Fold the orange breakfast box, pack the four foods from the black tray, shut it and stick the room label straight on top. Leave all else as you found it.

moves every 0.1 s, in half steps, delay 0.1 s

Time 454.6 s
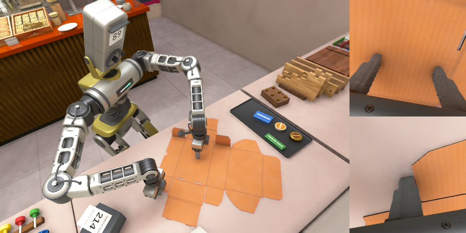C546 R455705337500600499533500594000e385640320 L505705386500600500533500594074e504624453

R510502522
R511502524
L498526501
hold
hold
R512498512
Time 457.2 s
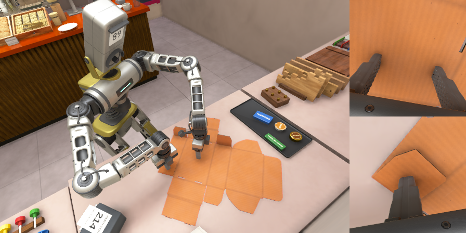C546 R464703365500600499586501551000e406644324 L506705386501600500534500594074e504624453

R501478488502540499500
R496458471502540499500
R486450456502538499500
R480464441500538500500
R477480436500538500500
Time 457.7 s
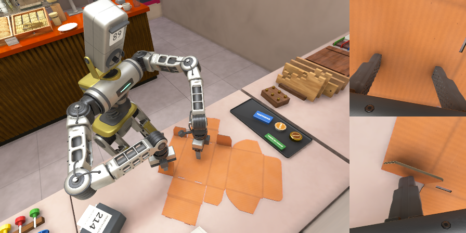C546 R462694357500600500598500517000e399640322 L506705386501600500534500594074e504624453

R473492460500536500500
R468500493500534500500
R464502512500532500500
R462502513501534502500
R463502515501534502500
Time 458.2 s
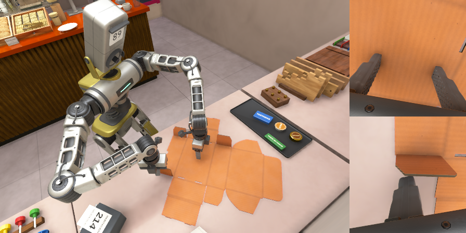C546 R452693354500600500599500485000e389639320 L506705386501600500534500594074e504624453

R469504519500532500500
R483504530500524500500
R500502538501514502500
R518494525501506502500
R531484501
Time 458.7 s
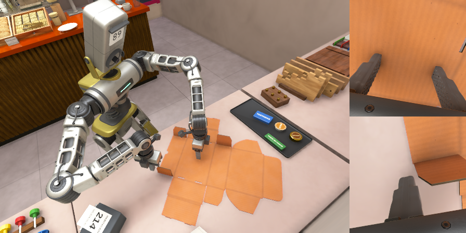C546 R449693361500600500594500467000e390640320 L506705386501600500534500594074e504624453

R543474484
R553468480e537484503
R564472477e545482506
R571482476
R572496474
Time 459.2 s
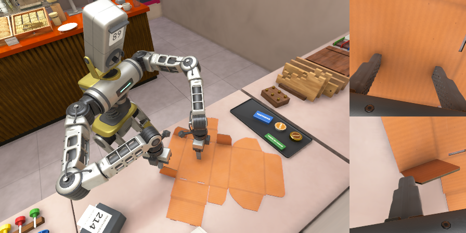C546 R462685357499600500594501467000e400637322 L506705385501600500532500595074e504624453

R572510474
R566526476
R558540478
R546546481
R535536484
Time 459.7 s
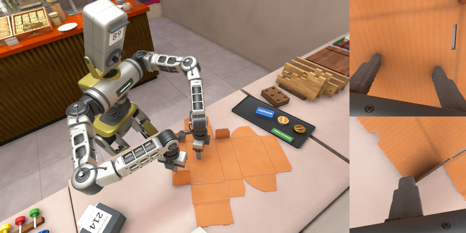C546 R477688352499600501594501467000e410638325 L506705385501600500532500595074e504624453

R522526490
hold
R505508496
hold
R503502497
R503474497
